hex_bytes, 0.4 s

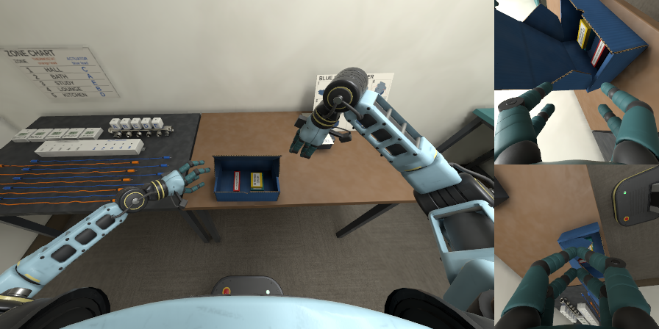R 163 382 360, -15 97 17, -34 11 -93, 0, tips 19 -5 131, 19 7 131, -19 6 132, -19 -6 132. L -168 496 345, 66 38 64, -40 91 -13, 67, tips 18 42 131, 19 -41 131, -19 -42 131, -19 42 131. Base. Head 0 52. Camera 1472, 0 79 62, 100 0 0

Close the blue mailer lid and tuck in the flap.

65A7B370476998D4D8FEC8008007F28008008008008008008007E97FA8707E390386B81763A651800800800800800800800800800800800800800800800800800
